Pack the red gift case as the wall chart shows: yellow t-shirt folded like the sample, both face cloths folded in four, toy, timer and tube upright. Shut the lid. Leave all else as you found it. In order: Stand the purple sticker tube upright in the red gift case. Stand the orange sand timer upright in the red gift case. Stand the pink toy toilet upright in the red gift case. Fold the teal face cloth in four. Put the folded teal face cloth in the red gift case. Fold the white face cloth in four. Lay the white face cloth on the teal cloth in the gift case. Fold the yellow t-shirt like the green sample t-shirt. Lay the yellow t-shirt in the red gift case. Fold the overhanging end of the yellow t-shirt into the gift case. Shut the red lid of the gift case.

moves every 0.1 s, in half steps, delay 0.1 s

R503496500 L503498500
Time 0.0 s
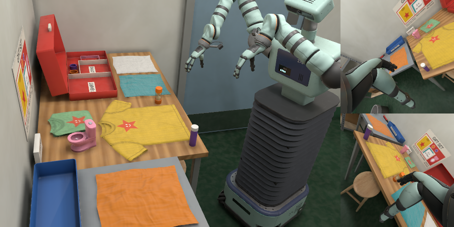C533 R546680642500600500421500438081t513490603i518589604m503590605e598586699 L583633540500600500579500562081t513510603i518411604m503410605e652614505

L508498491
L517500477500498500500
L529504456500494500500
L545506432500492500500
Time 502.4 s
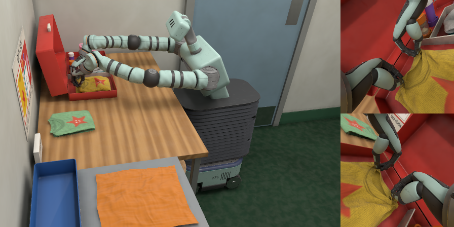C533 R390710651503600490425496434000t513538602i518544604m504546604e458681722 L396710630497599510599504486000t514463602i518452605m504456603e492680607

R506496503
hold
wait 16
R503498503499500501500 L506498500500500503500
R503498503499500504500 L503498500499500504500
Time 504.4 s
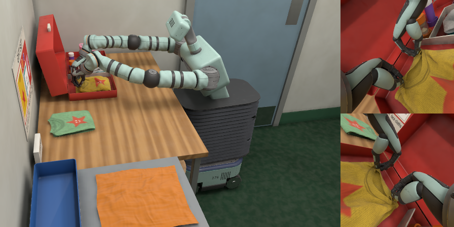C533 R390710651503600490425496434000t513538602i518544604m504546604e458681722 L396710630497599510599505485000t514463602i518452605m504456603e492680606

R500500500497502509500 L499500499497500509500
R497504500496502513500 L499502499496498513500
R497504503496502516500 L499504496496498516500
R497504503496502516500 L499504496496498516500e506508483
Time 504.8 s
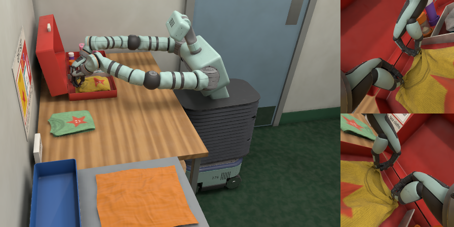C533 R388711651495599488425489435000t513538602i518544604m504546604e457683727 L395711629489599507598512486000t514463602i518451605m504456603e493682602

R499506501494502514500 L500506497496498516500
R500506500496500513500e499510510 L500506500496500513500
R500504500497500511500 L500504500497500511500
R500500500496500510500 L500502500499500510500
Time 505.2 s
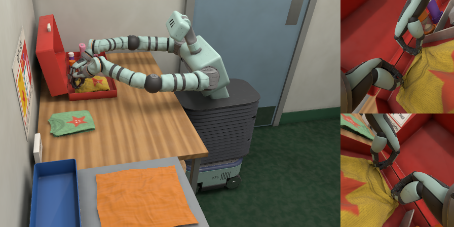C533 R387713651484598485426479436000t513539602i518544604m504546604e456684731 L393713628479598504597522486000t514462602i518451605m504456603e495683598

R500498500497500506500t501504498i499495498m500498499 L501500499t500494498i499508498m500500501
R499498501t500496501i499501500m500502500 L501496499499498501500t499503500i499503499m499496501
Rt499491503i500505501m500504501 L501496499499498501500t499508502i500499500m499495502
R501496501499500501500t500490503i500506501m500505501 L500496500t499509502i500498500m499494501
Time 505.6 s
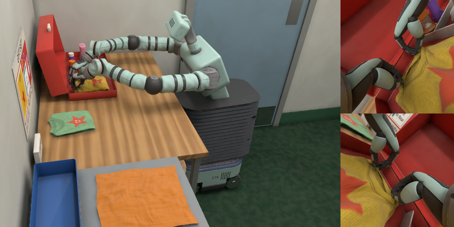C533 R386713651481597484427475437000t513537602i518545604m504546604e456685731 L392713628475597503596525487000t514464603i518452605m504454604e495684597

R501496499t500492502i500506501m500505501 L500496500500500503500t499509502i500495501m500496501
R500498500i500503500m500503500 Lm500497501
R500496500500500503500t500496500i500503500m500503500 L501496499i500497500m500497500
R500496500 L499496499t500502500m500498500
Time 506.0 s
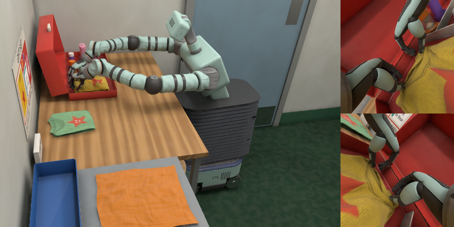C533 R385713650480597483427474437011t513528605i518551605m504552605e456685731 L392713628474597503596526487012t513473605i518448606m503449605e495684598

R497494500 L497494500
R497492500t500498500i500501500m500501500 L499492499t500502500i500499500m500499500
R497488500 L497490497m500498500
R496486501i500501500m500501500 L497488497i500499500
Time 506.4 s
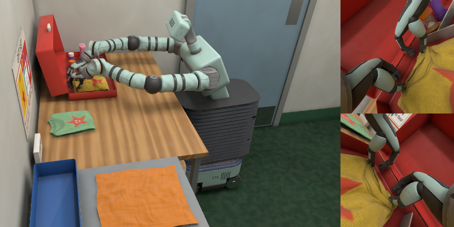C533 R384713650480596483427474437015t513526605i518553605m504553605e456685730 L390713627474597503596526487014t513474605i518447605m503448605e494684599

R499486501 L500486497m500497501
R501486501 L503486500
R504480501501500499500 L504480501500502500500
R506476503501498499500 L506476500499502499500t500501500
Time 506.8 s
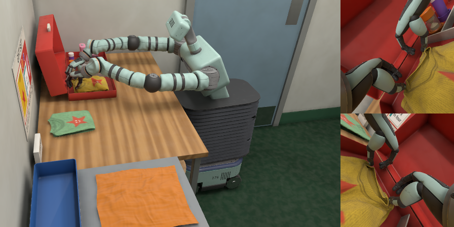C533 R382710650480597484427474437017t513525605i518554605m504554605e456683728 L389710627474597503596526487017t513475605i518446605m503445605e493682601

R506476503 L507474501499502499500
R507474504501498499500 L507474501
R507474504501498499500 L508474500500504497500
R509474506501496499500 L511474497500506497500
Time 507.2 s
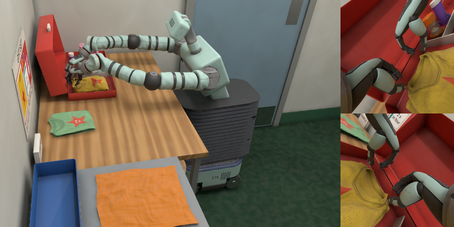C533 R383705650481597484428476435017t513525605i518554605m504554605e457681727 L390705626476597503596525485018t512476605i518446605m503445606e493680602

R513474510501494499500 L516474499499506499500
R517474511503494497500 L521474498497506497500
R520472514504492499500 L525474500499506496500
R523472517504492499500 L530472498500506497500
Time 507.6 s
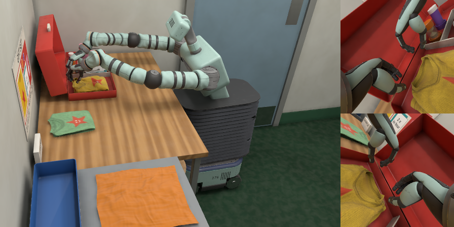C533 R385700652484598485430478432017t513525605i518554605m504554605e457678729 L393700626478598503595522480018t512476605i518446605m503445606e494677600

R527472518503494497500 L533472498500508497500
R527474518501494499500 L533474498499508496500
R521480515501494499500 L525480500
R514486511 L518486501499502499500
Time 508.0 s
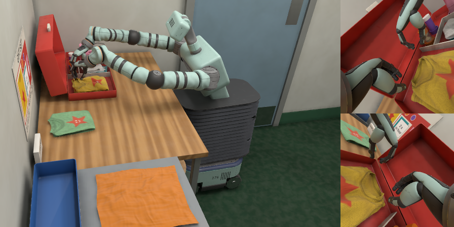C533 R390695656485598486434480428017t513525605i518554605m504554605e456677735 L399695626480598503595520475018t512476605i518446605m503445606e497676595

L510492499
hold
R504496501
hold
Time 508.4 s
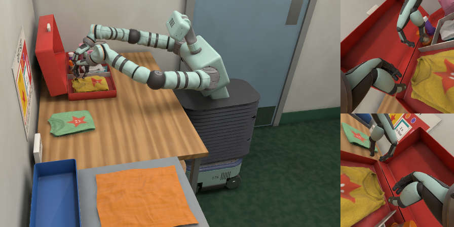C533 R391694657486598487434480427017t513525605i518554605m504554605e456676735 L400694625481598503595519474018t512476605i518446605m503445606e497675594

hold
L504496501
hold
R501498501 L501496501
hold
R503496500
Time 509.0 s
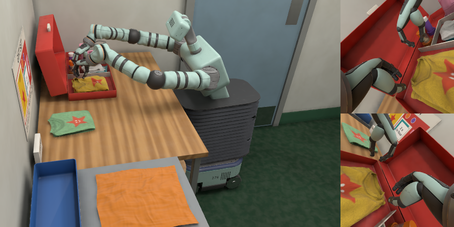C533 R391694657486598487434480427017t513525605i518554605m504554605e456676735 L400694626481598503595519474018t512476605i518446605m503445606e497675595

hold
hold
R510498499503496500500t500498500i500502500m500502500 L506496500i500499500
R517500494504490501500t500497500i500503500 L508494497500502500500t500502500i500498500m500498500
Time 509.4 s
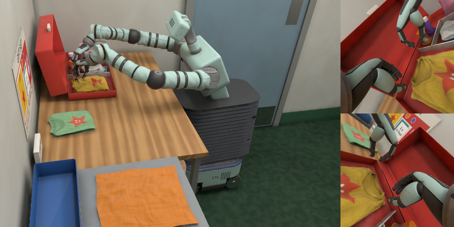C533 R391694657486598487435481427017t513525605i518554605m504554605e456676735 L400694626481598503595519474018t512476605i518446605m503445606e497675594

R528502489504484501500t500495500i500505500m500504500 L511492494
R537504483506478500500t500498500i500502500m500502500e501502493 L516490493500502500500t500502500i500498500
R539506480508476500500t500494500i500506500m500506500 L518488493t500502500i500498500m500499500
R541506481508474500500t500498500i500502500m500502500 L521488490499502499500i500498500m500498500
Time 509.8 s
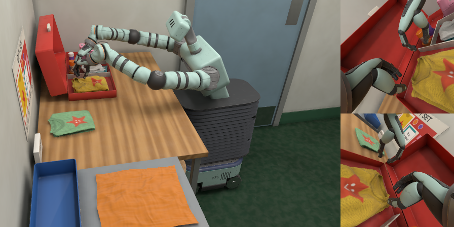C533 R397695653487599489445484418024t513521605i518558605m503558605e456676735 L402693624481598503594519473022t512478605i518444605m503443606e499675591

R538510484508472500500t500493500i500507500m500507500 L523490491497504500500t500502500i500498500
R534512486508474500500t500498500i500501500m500502500 L523488491i500498500m500498500e508496486
R531512489508474500500t500493500i500506500m500507500 L524488490500502500500t500502500i500498500m500498500e508494486
R528510491507476501500t500498500i500501500m500501500 L525488489500504500500i500498500
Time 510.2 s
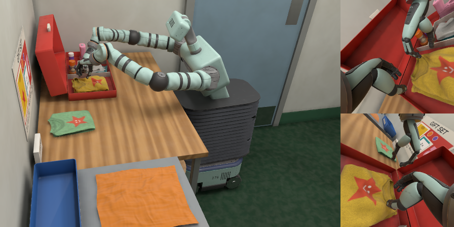C533 R405698650488599494463490408035t512516605i518563605m503563605e456678733 L406691622481598502594519471026t512480605i518441605m503441606e502673587

R524514493506480500500t500493500i500507500m500506500 L527488487t501503500i500498500m500498500
R523518494504484499500t500498500i500502500m500501500 L525488489499502499500
R521518496504486499500t500494500i500506500m500506500 L525490489499502499500t500503500i500498500m500497500
R520518497503486500500t500498500i500501500m500502500 L528488489499504499500t500502500i500498500
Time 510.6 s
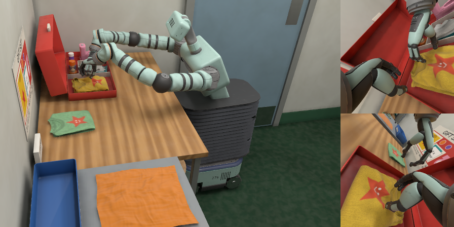C533 R409702648489599496476493403044t512511605i518568605m503568605e456680732 L411689619481598502593519469030t513482605i518439605m503440606e505673583

R516520499503486500500t500495500i500505500m500505500 L531488489t500503500i500497500m500497500
R510520501501488499500 L532488487499502499500t500502500
R507522501501494499500 L532488484499504499500t500504500i500496500m500497500
R504522501 L534486486499504499500t500502500i500498500m500498500
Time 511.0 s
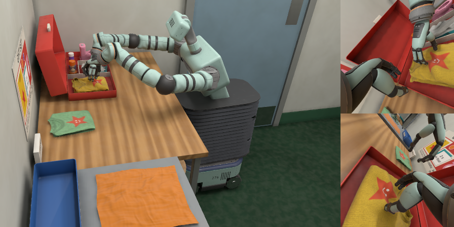C533 R412707647490599497487495401053t512506605i518573605m503572605e456684731 L418687616482598501593518467036t513485605i518436605m503436606e511672577

R501522501 L538486484497504497500t500504500i500496500m500496500
R501520501 L541486484497504497500t500502500i500498500m500498500
R504516501 L541486484499504496500t500505500i500496500m500496500
R503510503 L542486483499504496500t500502500i500499500m500498500
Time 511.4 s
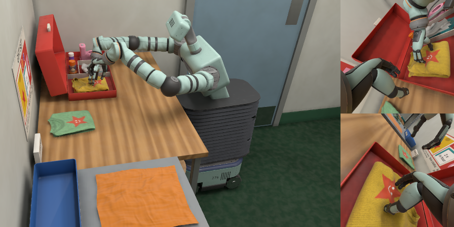C533 R412713647490599497486496401055t512506605i518573605m503573605e456687732 L426685612483599500592516464043t512488605i518433605m503433606e517671572

L541488484t500505500i500496500m500496500
L541490487499504499500t500502500i500498500m500498500
R503496500t501499500 L540490488497504497500t500505500i500495500m500495500
R503492500 L537492488499504496500t500502500i500498500m500498500
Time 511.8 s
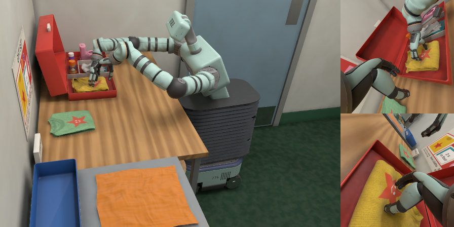C533 R412714647490599497486496401055t512506605i518573605m503573605e456687732 L435683608485599500591514461050t512492605i518430605m503429606e524670567

R503480503 L535492490499504496500t500505500i500495500m500495500
R503470503 L538492490497504497500t500503500i500497500m500498500
R503462503 L538492493499504499500t500505500i500495500m500495500
R503458503 L535494493500504497500i500497500m500497500
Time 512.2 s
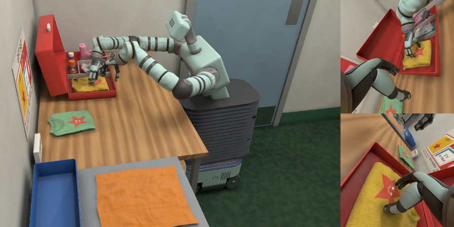C533 R412710647490599497487496401055t513505605i518573605m503573605e456684731 L443682605487599498590512458059t512496605i518425605m503425606e530669564

R503458503497506503500 L535494493499504496500t500505500i500496500m500495500
R501462504496514504500 L535494493
R501462510494520506500t500501500i499499500 L533494496497502497500t501504500i500496500m500496500
R500462514490526507500t500499500i499500500 L530496496499504496500t501503500m500497500
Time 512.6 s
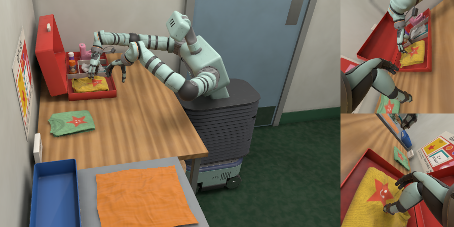C533 R412701648488599496480494402055t513505605i518573605m503573605e456680734 L450681603488599498589510456068t512501605i518421605m503420606e536669561

R497462520490528507500t500504500i500497500m500498500 L528496497t500503500i500496500m500497500
R496460524492528509500t500501500i500499500m500499500 L528496497499504499500t500503500i500497500m500497500
R496460527492528509500t500504500i500497500m500498500e503476528 L525496497m500497500
R494462528492528509500t499500500i500501500m500501500 L523496497t500503500i500498500m501497500
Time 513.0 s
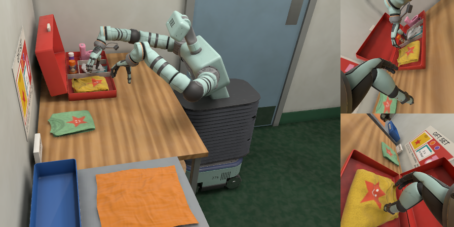C533 R411693652480598493460485410052t513507605i518571605m503572605e456675741 L456681602490599497588508453077t513506605i518416605m503417606e541668559

R494462528490528507500i500501500m500501500 L521496498500502500500
R493466530492528506500t500499500i500501500m500501500 L518496498i499498499m500498499
R492468528492528509500m500499500 L514496500t500501500
R492470526492528509500m500499500 L513496501t500501500m500498500
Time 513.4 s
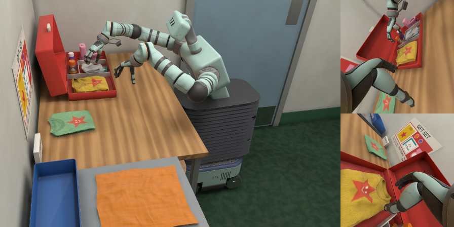C533 R408686658473596491442477422052t513507605i518572605m503572605e458671747 L460681601490599497588508452081t513508604i518415605m504414605e544668558

R492472526487526507500 L513496501i500497499
R490474527486526509500 L513496501t500501500
R489476528486526509500t500504500i500497500m500498500 L511496503
R489476528486526509500t500501500i500499500m500499500 L510498501t500501500i501496499m500499500
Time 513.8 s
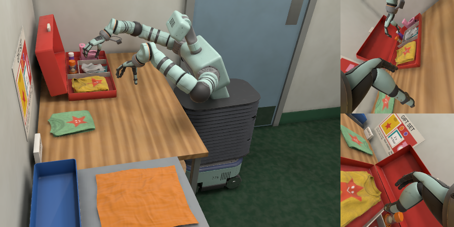C533 R406680663465593489430466438052t513507605i518572605m503571605e459669752 L463681601490599497588508452081t512509604i517415605m504412606e547668558

R489476528486524509500t500504500i500497500m500498500 L507498501t500501500
R487478530486524509500t500499500i500501500m500501500 L507496501i500497499m500499500
R486480528487526507500 L507496501
R487484527487524507500i500501500m500501500 Lt500501500
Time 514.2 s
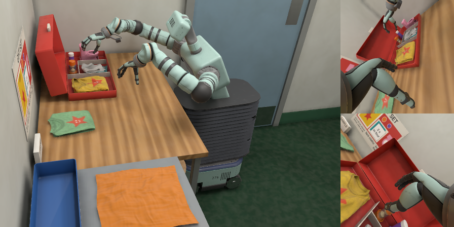C533 R402676669457589486422455457048t513509605i518570605m503570605e459669755 L464681601490599497588508452081t512510604i518411604m504411606e548668558

R490488521492518506500
R494492514494510503500 L503496503
R499494507
R503496503499502501500
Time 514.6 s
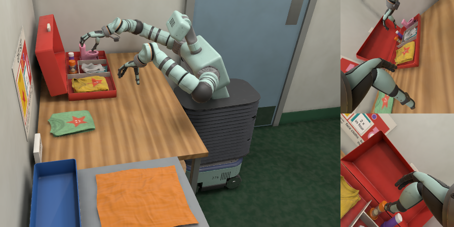C533 R400674673452587486419450469050t513508605i518571605m503571605e460669756 L464681601490599497588508452081t512511603i518411604m504411606e548667558

hold
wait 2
R501496501
L500498503
hold
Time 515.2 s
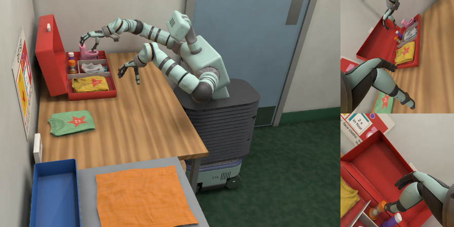C533 R400674673452587486419450469050t513508605i518571605m503571605e459669756 L464681601490599497588508452081t512511603i518411604m504411606e548668558

hold
L501496501
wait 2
R503492503 L503492503
R506478503e503496494 L506478503e496488504
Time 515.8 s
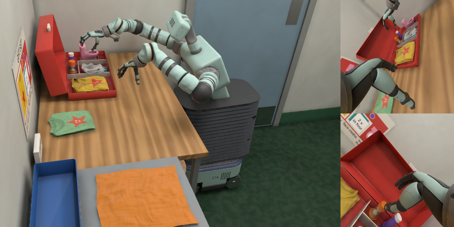C533 R400674673452587486419450469050t513508605i518571605m503571605e460669756 L464681601490599497588508452081t512511603i518411604m504411606e548667558

R507462504500500503500e506486491 L506462503499500501500e499474504
R509448503e511476489 L509452503e500462508
R507446504e511472486 L506448503e497458509
R503446503e513470484 L501446501e496458510
